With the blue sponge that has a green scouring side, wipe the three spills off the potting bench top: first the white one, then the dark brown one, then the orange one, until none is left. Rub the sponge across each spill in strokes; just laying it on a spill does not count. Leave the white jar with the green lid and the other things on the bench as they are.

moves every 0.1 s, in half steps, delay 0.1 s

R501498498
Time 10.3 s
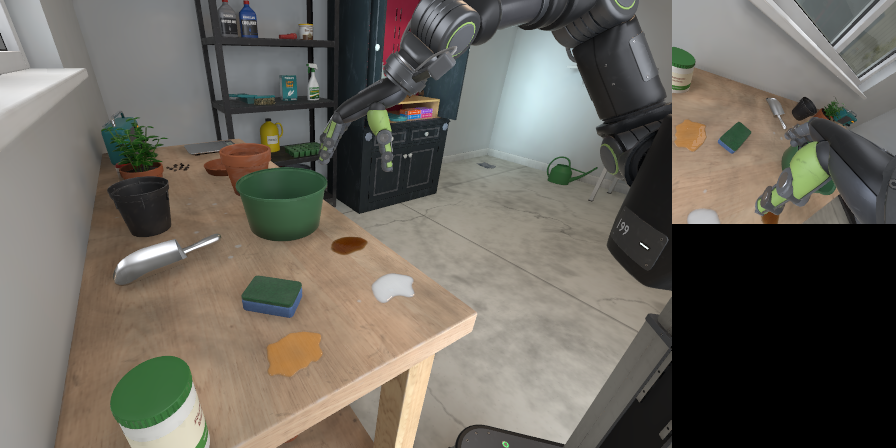C529 R509538372500600500403500523084t516498613i525600610m507602614r489602610l471598591e604483403

R498502496503496500500
R494506495503490500500
R486514492506480499500
R480520490510472500500
R477524487513466500500
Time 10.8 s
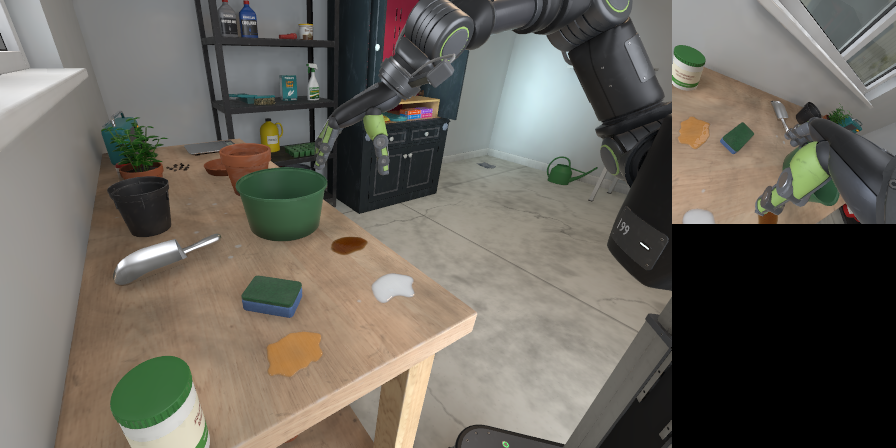C529 R507541371500600503401500513084t516498613i525600610m507602614r489602610l471598591e602485403

R475524486513464500500
R474524485513462500500
R475526486513462503500
R475526486512464504500
R477524487512464504500
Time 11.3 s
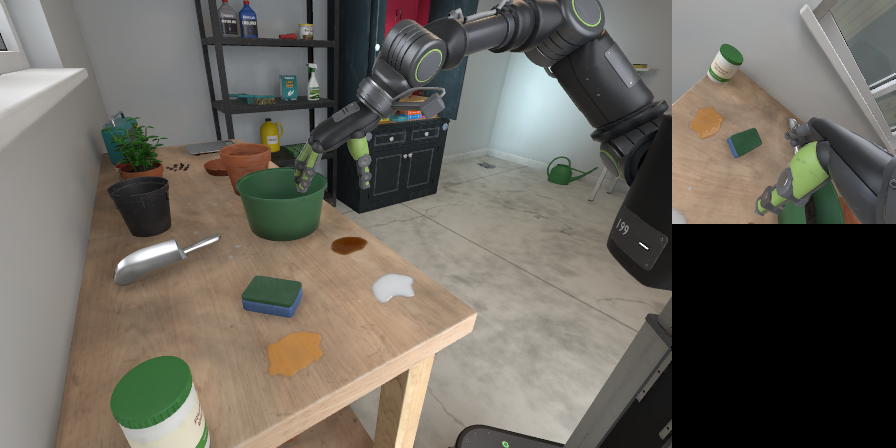C529 R499548368497599515402500479084t516498613i525600610m507602614r489602610l471598591e594490404

R477524487512462504500
R475524486511462506500
R477526487511464506500
R477526487511464509500
R477526487511464509500e477538510
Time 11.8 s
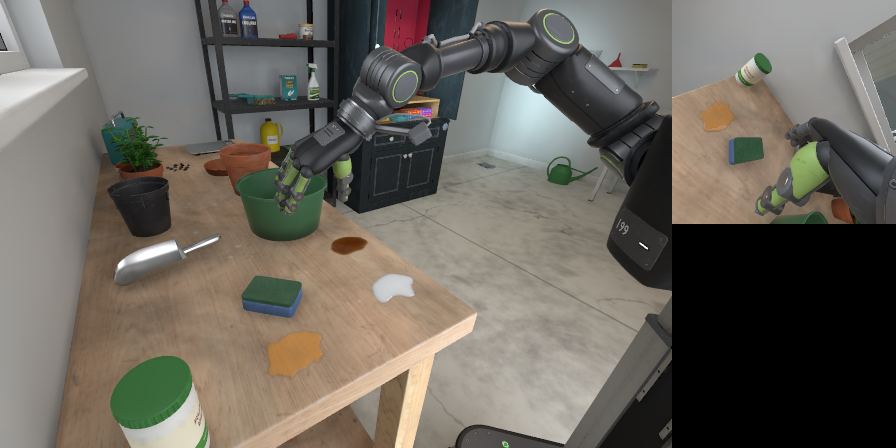C529 R492555365485596523417500445084t516498613i525600610m507602614r489602610l471598591e587500406

R477524487510464510500
R476526489508462509500
R477526490508462509500
R479528488507464511500
R479530488509464512500
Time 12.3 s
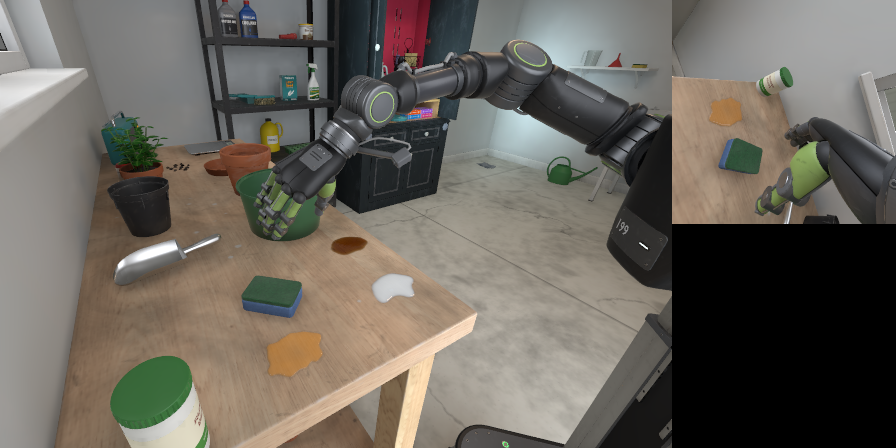C529 R485562363471593524438500422084t516498613i525600610m507602614r489602610l471598591e582509408

R477534487507462513500
R477538487506462512500
R477542490506464512500
R477546490506466512500
R482544491504470511500
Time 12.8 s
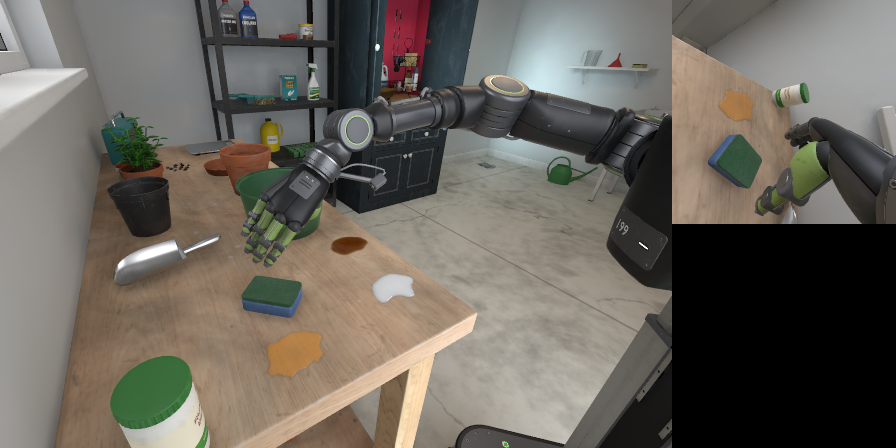C529 R478573360453587515470500405084t516498613i525600610m507602614r489602610l471598591e575525406

R488534493501476508500
R492520497501486506500
R500508497
hold
hold
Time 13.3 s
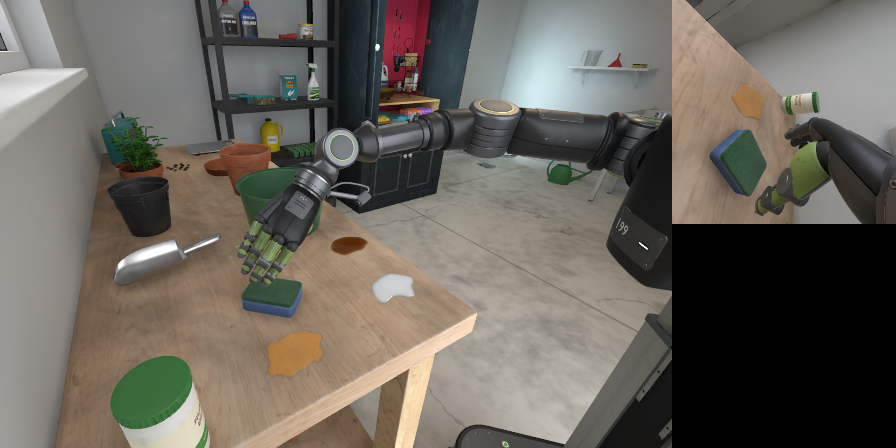C529 R476579359448585510481500402084t516498613i525600610m507602614r489602610l471598591e574531403

hold
hold
R501498498
R502496497
hold
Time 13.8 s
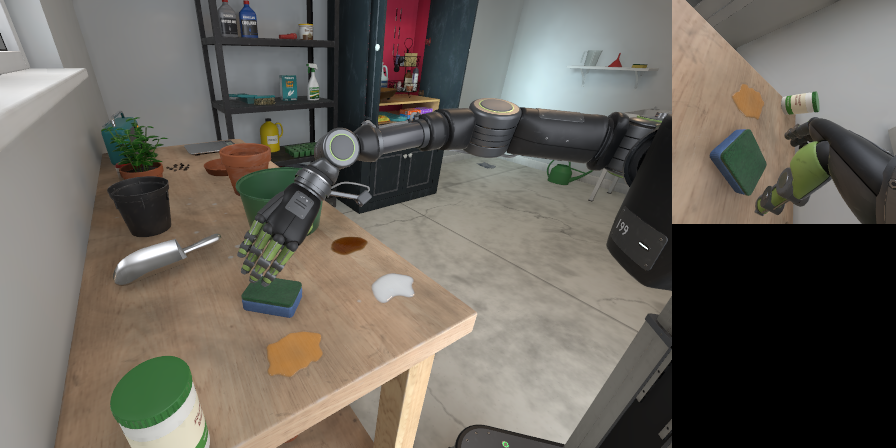C529 R476578359448585510481500402084t516498613i525600610m507602614r489602610l471598591e574531403

hold
R501498498
hold
R501502498
R501514498
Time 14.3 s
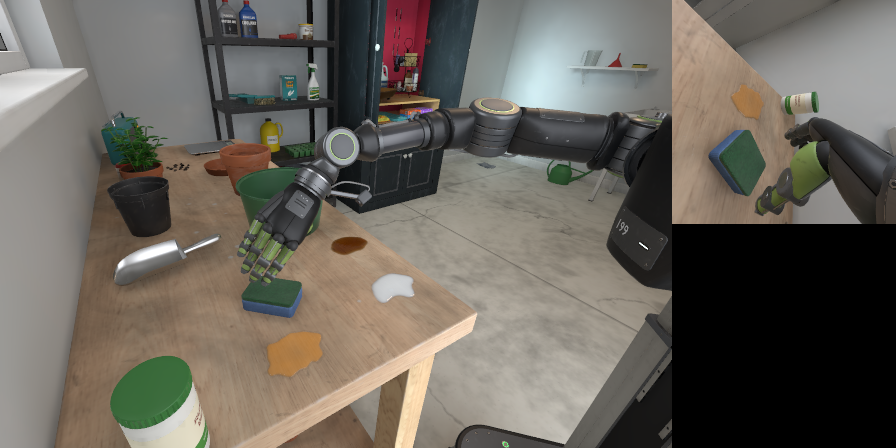C529 R476578359448585510481500402084t516498613i525600610m507602614r489602610l471598591e574531403

R501530498
R503546500
R503554500
R503554500
R501550498
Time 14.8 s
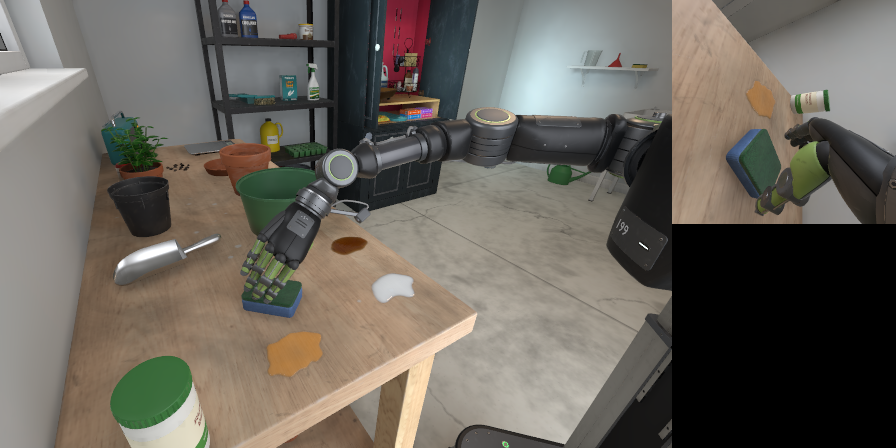C529 R476589359448585510481500402084t516498613i525600610m507602614r489602610l471598591e574535403

R501540498
R501530498
R503516500
R501504498
hold
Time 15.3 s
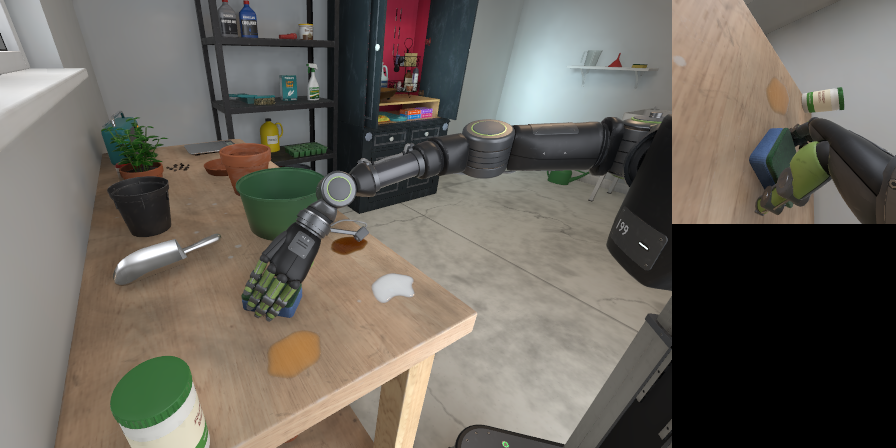C529 R476597359448585510481500402084t516498613i525600610m507602614r489602610l471598591e573540401

hold
Rt500503500i500497501m500497500r500497501l500498501
Rt500509500i500492502m500491500r500492501l501494503
Rt500512500i500490503m500488500r500489501l501492504
Rt500511500i500491502m500488500r500494500
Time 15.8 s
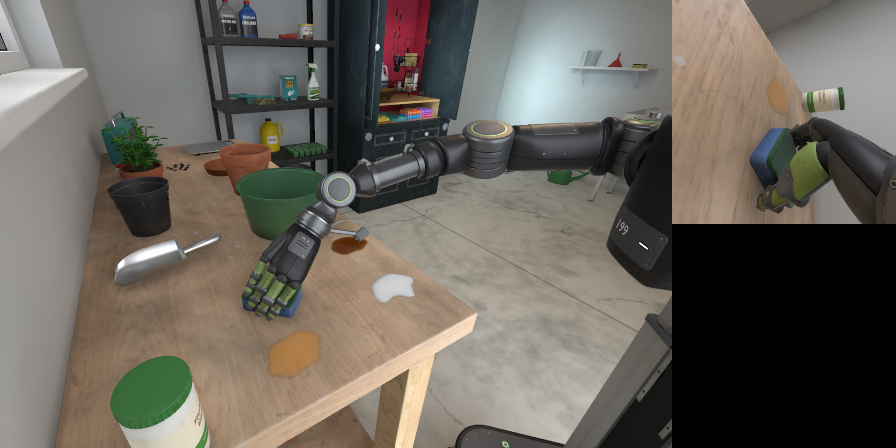C529 R476597359448585510481500402076t516503614i525595611m506597614r489596611l471594593e573541401

Rt500504500i500493502m500495500r500495500l500495502
Rt500504500i500497501m500497500r500496500
Ri500498501l500498501
Rt500508500i500498501m500497500r500494500l500496501
Rt501523497i499490501m500493500
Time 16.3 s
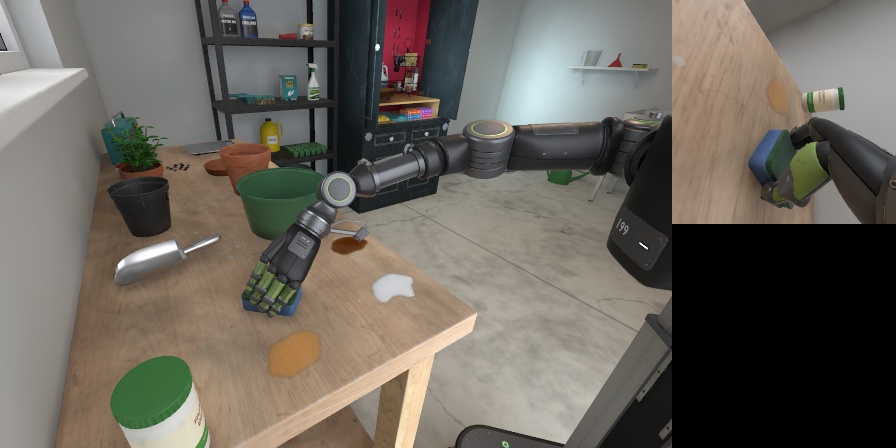C529 R476597359448585510481500402061t516511614i525588613m506588614r489587611l472587596e573541401

Rt503535492i499484501m500489499r500495500l500496501
R503494500t503529493m500490499r500495500l500497501
R504478498500498500500t502517496m500490499r500492500l501494502
R510462497t501508498m500491499r500490500l501492502
R530456498500494500500t500504500i500494500m500493500r500491500l500492502e516472545
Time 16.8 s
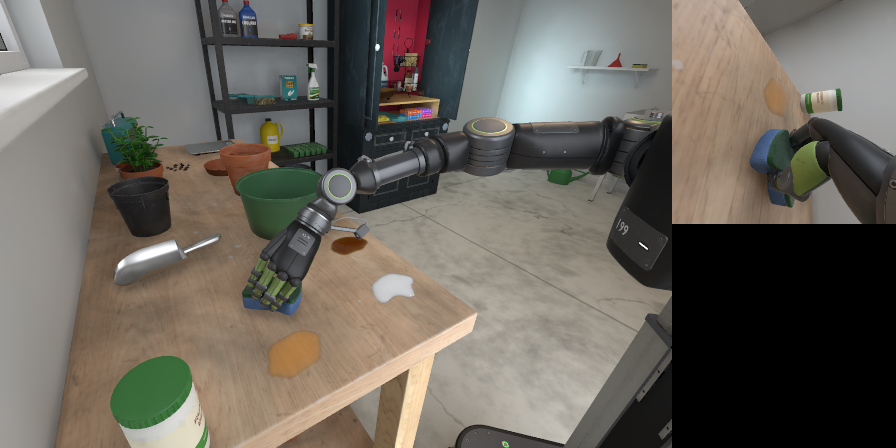C529 R476593359448585510481500402035t517528612i524578614m507579614r489578611l472579598e574538402

R555462495500490500500t500502500i500496500r500493500l500494501e522472566
R580478491500486500500t500503500r500495500e532468573
R598492488500484500500t501504500i500498500r500496500l500497500e542468576
R608502488500480500500t501505500
R607500487498480499500t501505499r500497500
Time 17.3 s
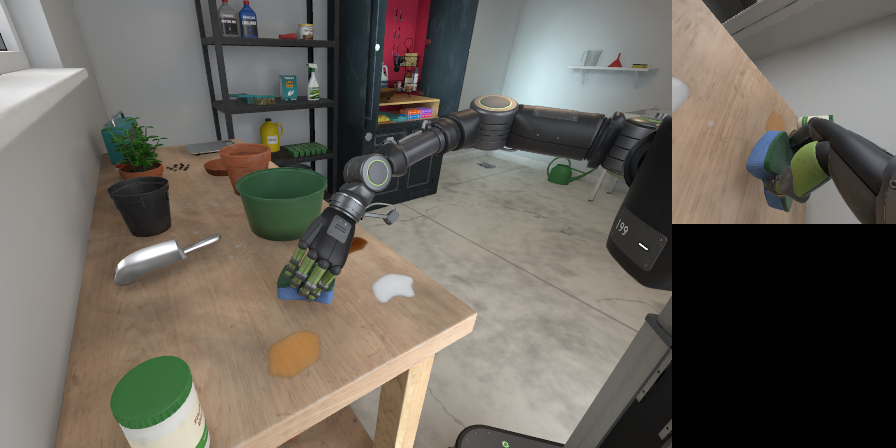C529 R494588357447584504492500400041t516520614i524577614m507576614r489573612l472572599e580531417

R607500487500480497500t500506499
R607502487501480498500
R604500487501480498500t500507499
R595500488500482497500t500507499i501499500e539494535
R577500489500486497500e530500526
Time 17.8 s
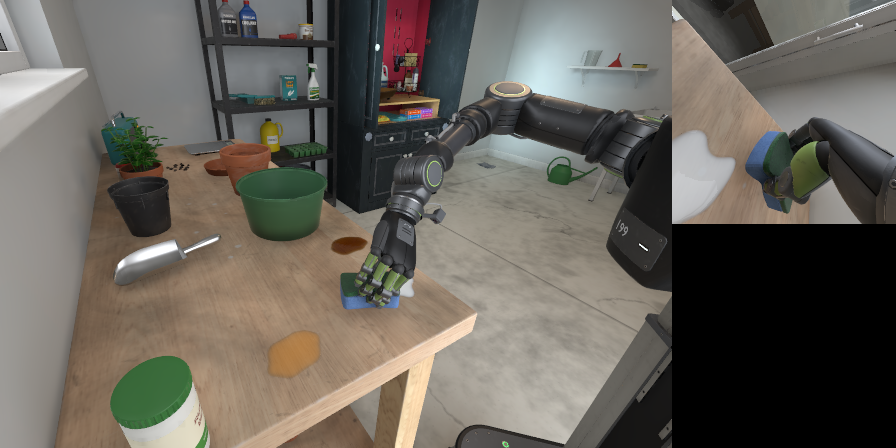C529 R524588353447585494511500401043t516517614i524577614m506576614r489572612l472571599e594526433

R552502492500490500500e522504520
R526502495t500507499i500499500
hold
hold
hold
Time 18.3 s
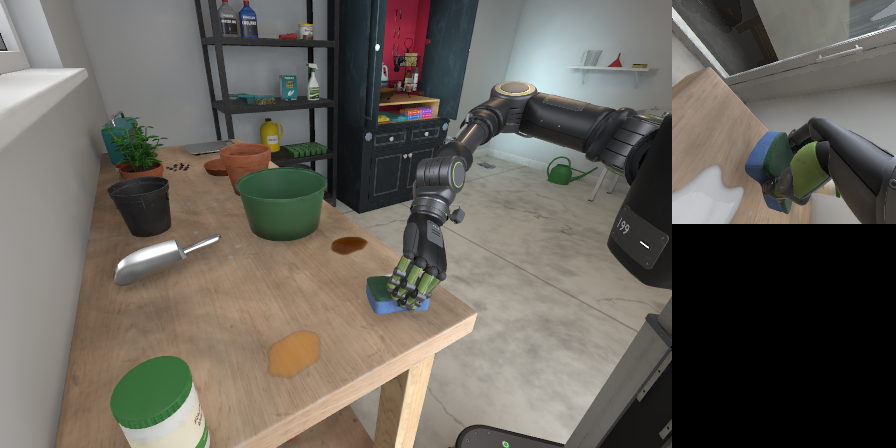C529 R531589352447584492516500401045t516516614i525577614m507576614r489572612l472571599e597526435

hold
R501502498
R500516503
R500532510
R499540514
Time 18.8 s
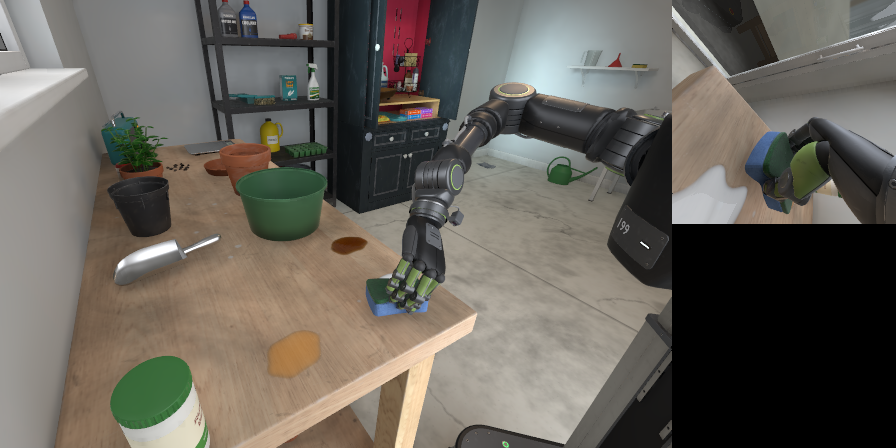C529 R531591353447585492516500401045t516516614i525577614m507576614r489572612l472571599e597527435

R499538514
R497524520
R495508532
R491502557501500498500
R487502579
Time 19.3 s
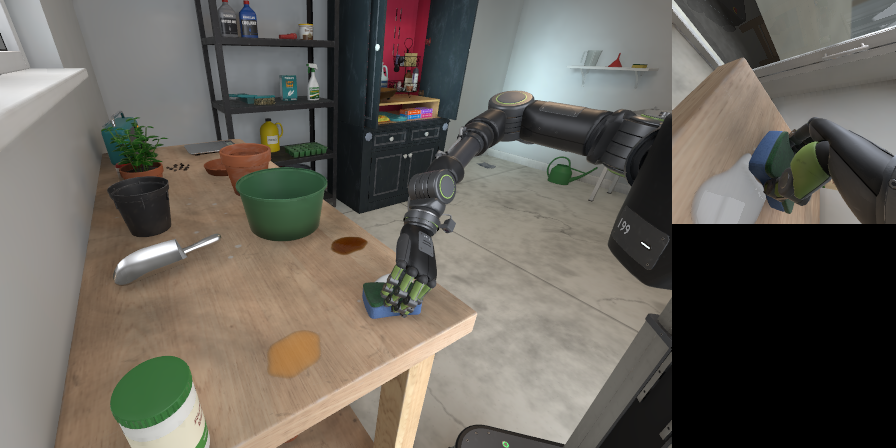C529 R530597361447585492516500401044t516516614i525578614m507576614r489572612l472571599e601532438

R484502589
R485502587
R489502570
R494502544
R504502511
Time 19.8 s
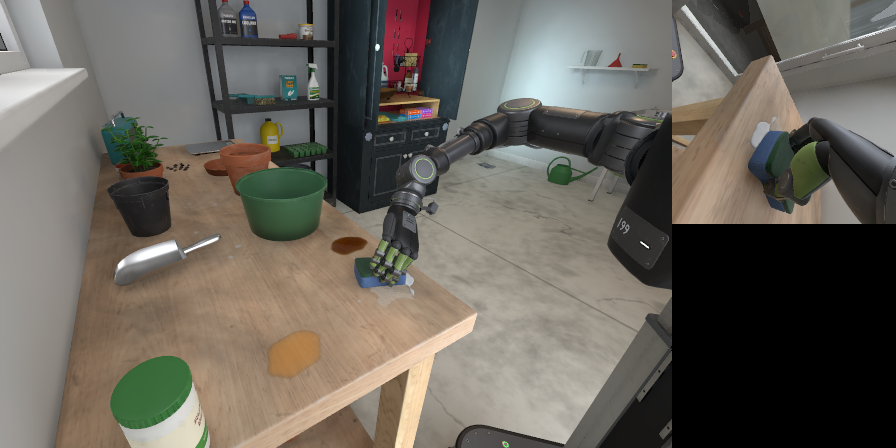C529 R527597380448585491516499401044t516516614i525578614m507576614r489572612l472571599e608535442

R515500484
R530500458
R546500437e503498502
R552500429
R551500431
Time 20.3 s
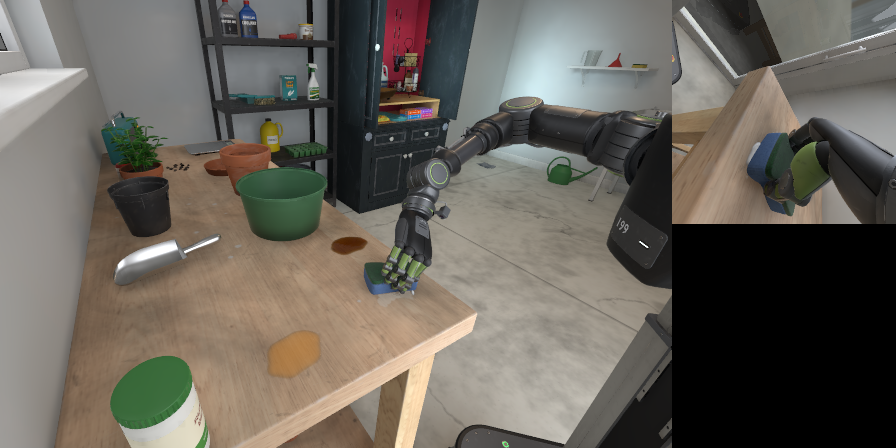C529 R534597371448585492516500401045t515515613i525577614m506576614r489572612l472571599e609534443

R539500444
R525500464
R509500502
R499500537
R489500573
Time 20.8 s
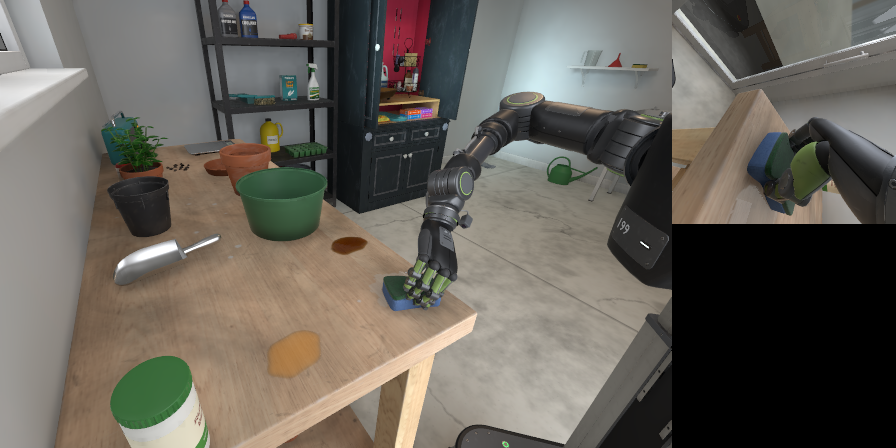C529 R540597365448585492516500401045t515515613i525578614m506576614r489572612l472571599e610532443

R484502592
R483502583
R487498563
R487478536500502500500
R485458513500506500500
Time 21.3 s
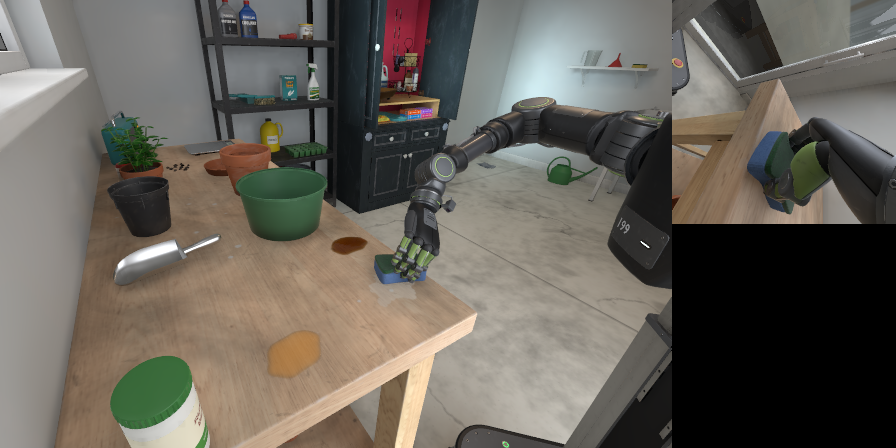C529 R538597382448585491516500401045t515516613i525578614m506576614r489572612l472571599e618534446

R461454508502516501500
R436466511502524501500
R415482515500532500500
R409494516500536500500e449492481
R421498514500534500500
